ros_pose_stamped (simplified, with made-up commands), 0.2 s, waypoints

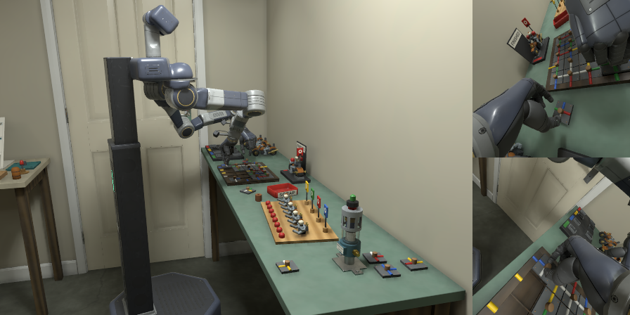R 401 168 46, 0 0 -100, -5 100 0, 2, tips 15 34 124, 16 59 125, 7 44 68, -10 42 60, -22 41 55. L 555 248 58, 1 0 -100, -31 95 0, 20, tips 15 -23 125, 15 -71 126, 6 -44 74, -10 -40 66, -21 -39 59. Base. Camera -291 -1614 566, 38 89 -25, 92 -39 -2
right_pose: {position: {x: 0.4008, y: 0.1683, z: 0.0455}, orientation: {x: -0.026, y: 1.000, z: -0.002, w: 0.000}}
right_gripper: {position: 0.0024}
right_thumb: {thumb_x: 0.0154, thumb_y: 0.0344, thumb_z: 0.1243}
right_index: {index_x: 0.0160, index_y: 0.0593, index_z: 0.1253}
right_middle: {middle_x: 0.0067, middle_y: 0.0443, middle_z: 0.0681}
right_ring: {ring_x: -0.0097, ring_y: 0.0416, ring_z: 0.0599}
right_little: {little_x: -0.0215, little_y: 0.0406, little_z: 0.0546}
left_pose: {position: {x: 0.5548, y: 0.2479, z: 0.0577}, orientation: {x: -0.156, y: 0.988, z: -0.001, w: 0.003}}
left_gripper: {position: 0.0198}
left_thumb: {thumb_x: 0.0153, thumb_y: -0.0227, thumb_z: 0.1249}
left_index: {index_x: 0.0151, index_y: -0.0713, index_z: 0.1256}
left_middle: {middle_x: 0.0061, middle_y: -0.0437, middle_z: 0.0740}
left_ring: {ring_x: -0.0098, ring_y: -0.0401, ring_z: 0.0658}
left_little: {little_x: -0.0215, little_y: -0.0390, little_z: 0.0592}
base: {forward: 0.0000, left: 0.0000, turn_left: 0.000}

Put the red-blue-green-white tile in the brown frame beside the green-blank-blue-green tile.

right_pose: {position: {x: 0.4014, y: 0.1678, z: 0.0442}, orientation: {x: -0.028, y: 1.000, z: -0.008, w: 0.003}}
right_gripper: {position: 0.0000}
right_thumb: {thumb_x: 0.0157, thumb_y: 0.0395, thumb_z: 0.1230}
right_index: {index_x: 0.0159, index_y: 0.0550, index_z: 0.1244}
right_middle: {middle_x: 0.0067, middle_y: 0.0443, middle_z: 0.0682}
right_ring: {ring_x: -0.0106, ring_y: 0.0416, ring_z: 0.0594}
right_little: {little_x: -0.0212, little_y: 0.0406, little_z: 0.0547}
left_pose: {position: {x: 0.5545, y: 0.2477, z: 0.0542}, orientation: {x: -0.156, y: 0.988, z: -0.001, w: 0.003}}
left_gripper: {position: 0.0142}
left_thumb: {thumb_x: 0.0153, thumb_y: -0.0282, thumb_z: 0.1249}
left_index: {index_x: 0.0151, index_y: -0.0668, index_z: 0.1256}
left_middle: {middle_x: 0.0061, middle_y: -0.0439, middle_z: 0.0743}
left_little: {little_x: -0.0213, little_y: -0.0390, little_z: 0.0593}
